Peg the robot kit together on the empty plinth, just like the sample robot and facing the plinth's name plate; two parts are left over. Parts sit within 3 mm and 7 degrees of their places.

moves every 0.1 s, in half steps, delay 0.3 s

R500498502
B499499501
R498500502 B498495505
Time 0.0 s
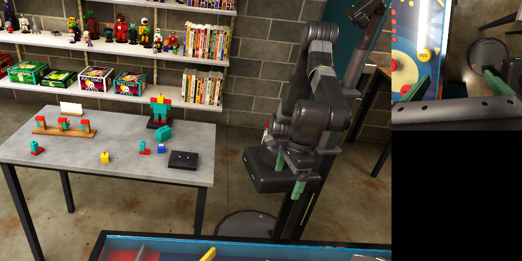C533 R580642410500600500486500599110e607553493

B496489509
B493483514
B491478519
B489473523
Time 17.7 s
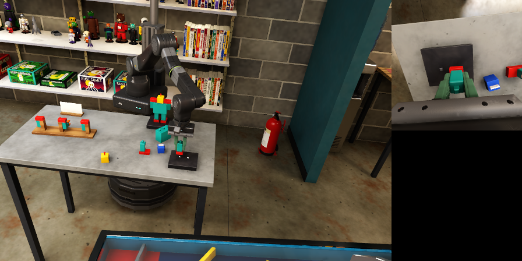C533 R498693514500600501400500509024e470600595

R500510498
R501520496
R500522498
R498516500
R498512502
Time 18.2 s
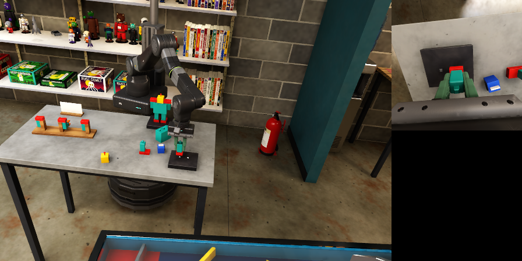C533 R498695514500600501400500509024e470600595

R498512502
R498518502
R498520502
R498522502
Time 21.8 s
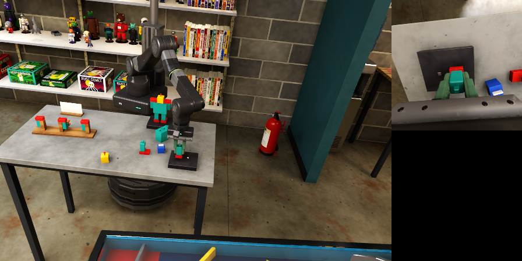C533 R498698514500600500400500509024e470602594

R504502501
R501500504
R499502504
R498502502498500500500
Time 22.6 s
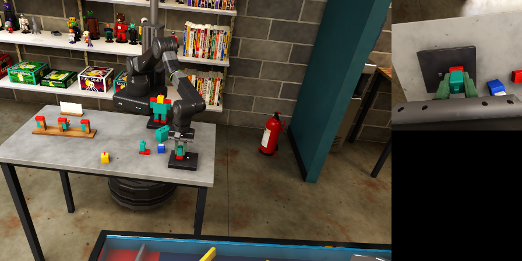C533 R499700514499600500400499509024e471603594

R498506502498500500500
hold
R498508500498500500500
hold
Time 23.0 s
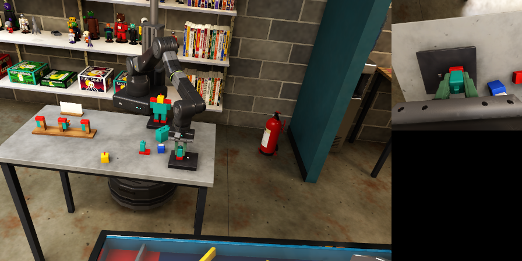C533 R499700514499600499400499509024e471603594

R498508502
R498506502
hold
R498498502500500500500
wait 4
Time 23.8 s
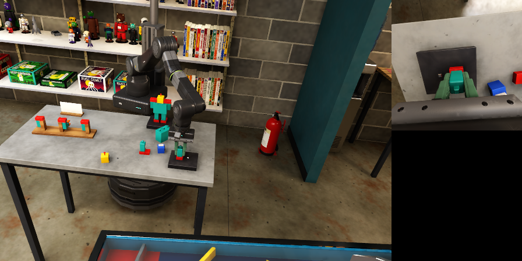C533 R499700514499600498400500509024e471602594

R498498502500500500520
hold
hold
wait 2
R498490502
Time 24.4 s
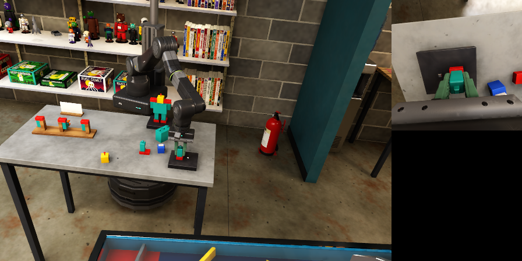C533 R499700514499600498400500509035e471602594

R498476502
R500458502
R500442502498500500506
R483432507500500500500
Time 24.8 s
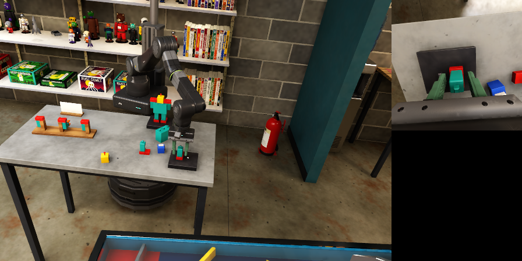C533 R499698514499600498400499509044e471601595

R460428513
R433440520500498500500
R412460528502496500500
R400478530
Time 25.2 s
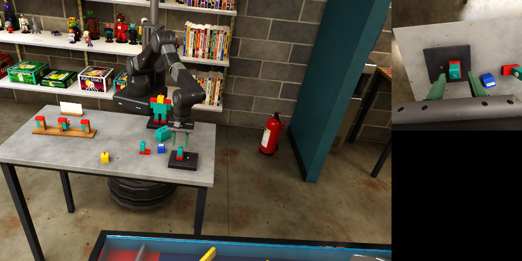C533 R495684515499600498400500509050e467594598

R398492531502498500500
R402504532
R406512531500498500500
R421520526
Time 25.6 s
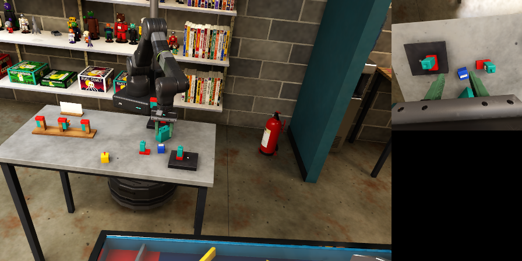C533 R477679520500600499400500507050e458584603

R440528519502498500500
R464530513
R485526507500500502500
R497516505
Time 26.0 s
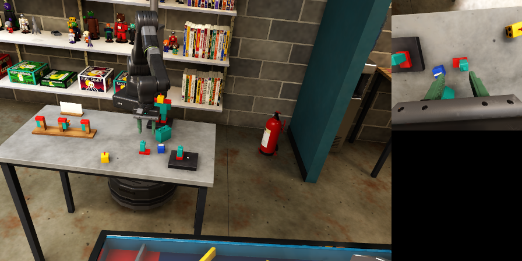C533 R458683525500600499400501505050e448578606

hold
R498500502
hold
hold
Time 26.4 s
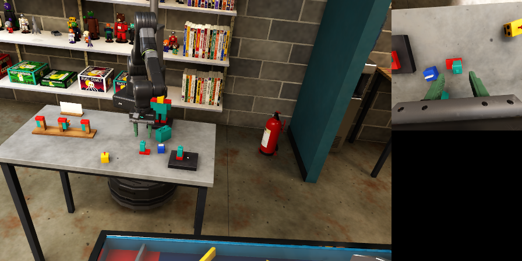C533 R455688526500600500400500505050e447579604

R498508502
R498522502
R496538503
R496548501
R498552502
R501548504
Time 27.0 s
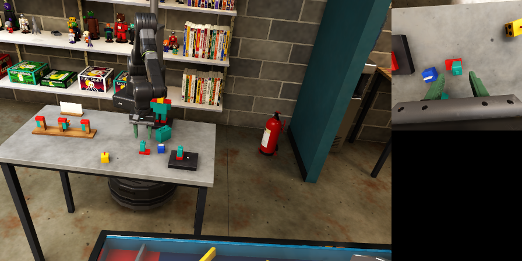C533 R455691526500600500400500505050e447580603

R500538502
R498526502
R498514502
hold
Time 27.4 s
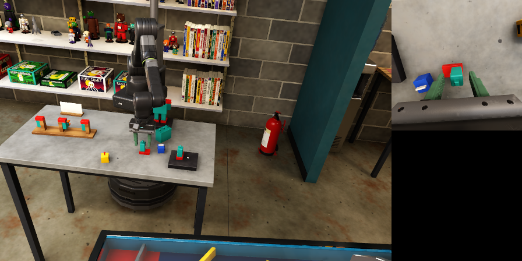C533 R455702526500600500400500505050e449585598

hold
R498498502500500500460
R498498502500500500460
R498498502500500498460
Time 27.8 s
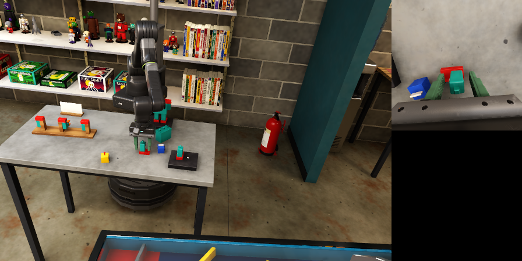C533 R455706526500600500400500505050e449587597

R498498502500500498460
R498498502500498500476
hold
hold
hold
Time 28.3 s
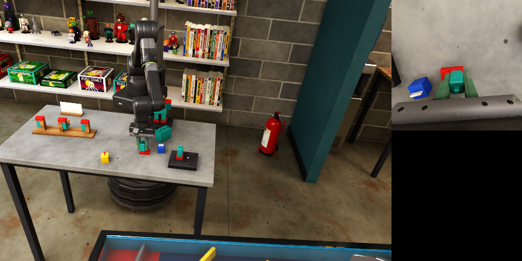C533 R454706526500600500400500505024e449587596

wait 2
R500482502
R501464506
R510452523500496500500
R523446538500490500500
R536442552500476500500
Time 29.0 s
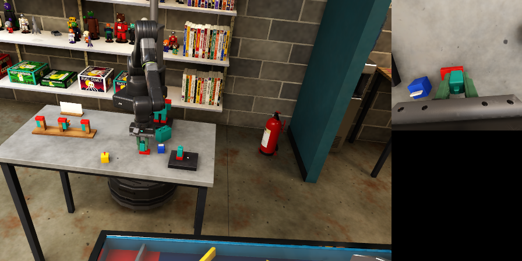C533 R455705526500600500400500504024e449586597

R546440563500462500500
R557442569500452500500
R567448567500444500500
R578456559502442500500
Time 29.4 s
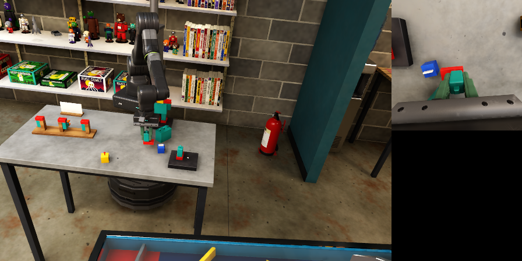C533 R460693533500600500400500494024e450578606

R586464547502442500500
R594480526500442500500
R597494499500444500500
R589510464502444498500
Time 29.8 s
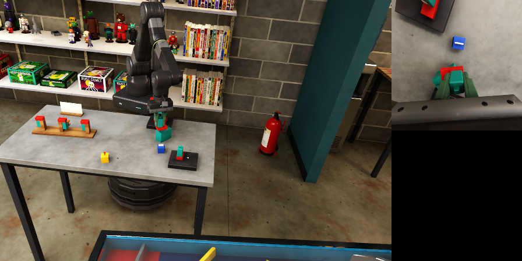C533 R475682547500600500411500455024e454569620

R574518438502442498500
R556524419500442498500
R542524409498444498500
R529522403498450500500
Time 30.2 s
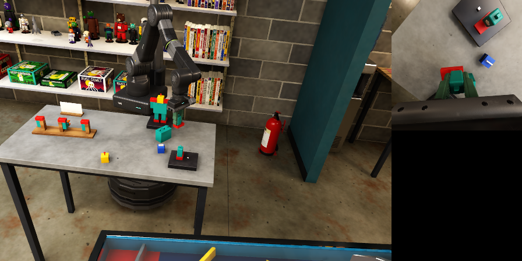C533 R498681545500600501444501417024e466577616

R521520405498458500500
R512522419500472498500
R505522436500486498500
R502524465
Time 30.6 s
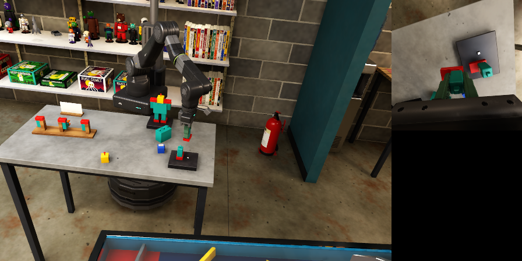C533 R507687525499600501481501402024e474595601

R498524490
R498512502498500500500
R498502502
hold
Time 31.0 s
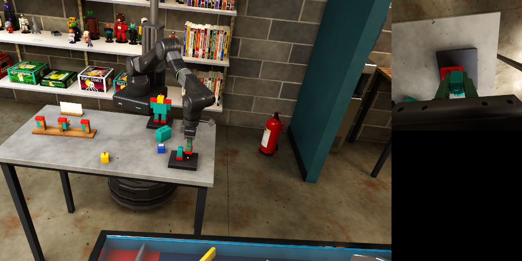C533 R509692513500600501491501400024e475605595

hold
R496510503
R496520503
R498520502
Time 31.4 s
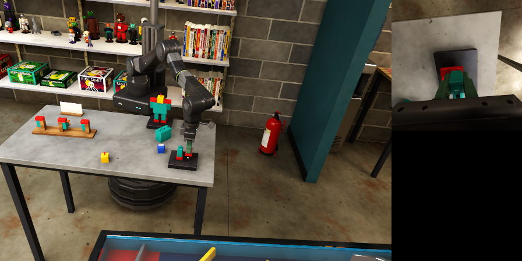C533 R509694513500600500492500400024e475606594

R498514502
R499512504
R498512502
R498512502
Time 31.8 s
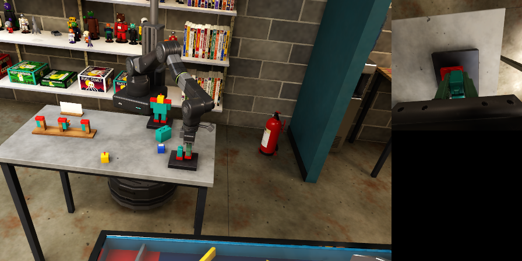C533 R508698513500600501491501400024e476607594

R498508502
R498504502
hold
hold
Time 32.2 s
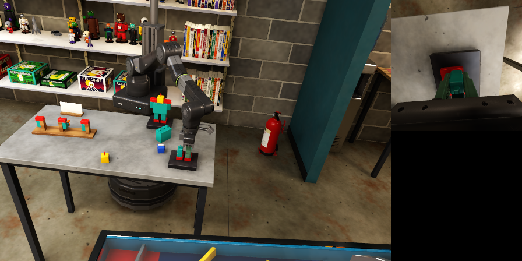C533 R508700513500600500491500400024e476608593

R498498502
hold
hold
hold
R498498502500500500520
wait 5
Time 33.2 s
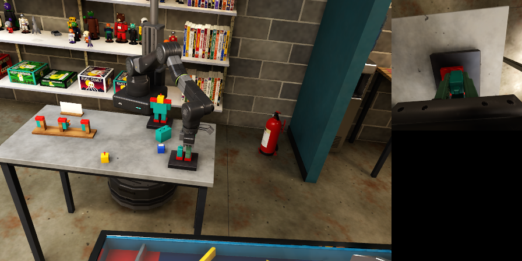C533 R508700513500600501491501400024e476608593

R500494502
R500484502
R499468504
R499448504
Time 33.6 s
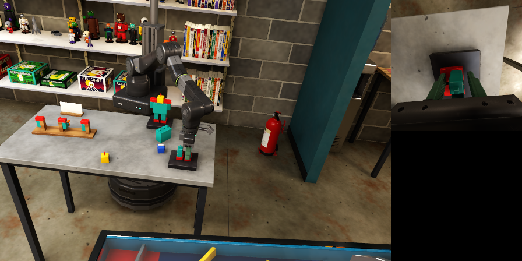C533 R508700513500600501491501400044e476608593

R494434509500504500540
R481426528500510500540
R466428547500518500540
R453440567500528500540
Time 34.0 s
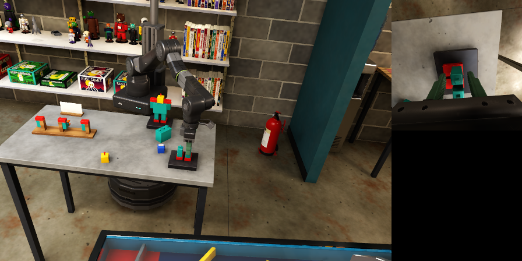C533 R508692513500600501491501400044e475606594

R447460579500536500530
R442478586500538500500
R438492586500536500500
R438504586500536500500
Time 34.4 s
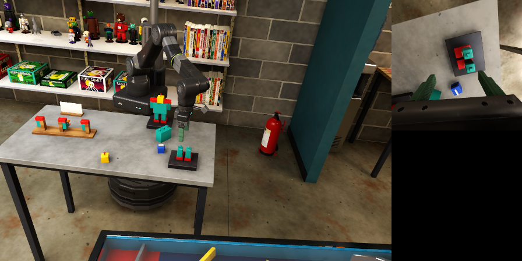C533 R500679524500600500474500403096e469590603

R442512586500536500500
R446518583500534500500
R450522572500528500500
R459528556502518502500
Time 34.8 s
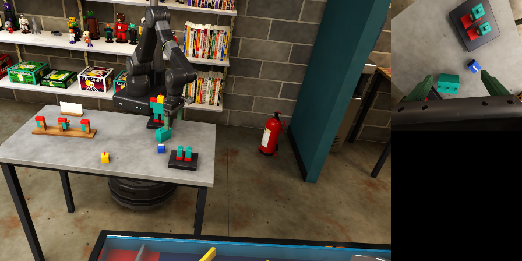C533 R485679545500600500445500417098e458571620

R473530540502508502500
R487528519500502500500
R495522507
hold
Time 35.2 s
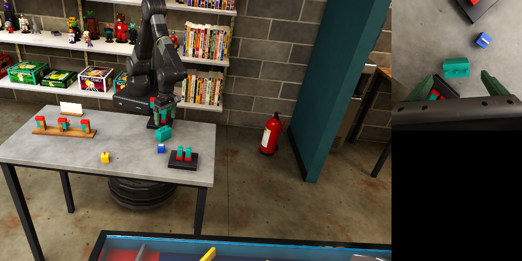C533 R477684557500600500433500426098e454567625

hold
hold
hold
R498512500
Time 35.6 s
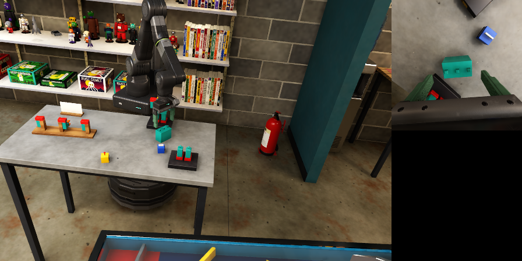C533 R476688559500600500433500426098e455567624

R498528498
R500540498
R498546500
R498546502
R498542502
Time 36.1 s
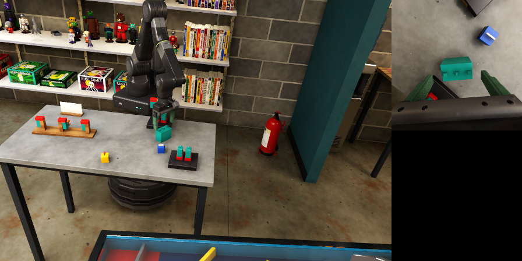C533 R476693558500600500433500426098e456570621

R498530502
R498520502
hold
hold
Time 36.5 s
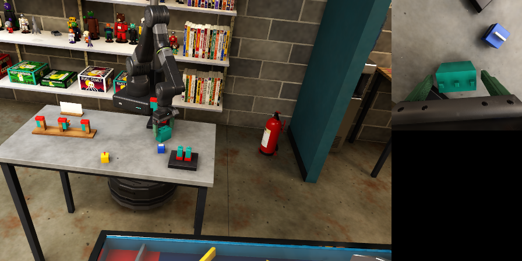C533 R476702558500600500433500426098e459573617

R498498502500500500460
R498500502500500500460
R498500502500500500460
R498498502500500500460
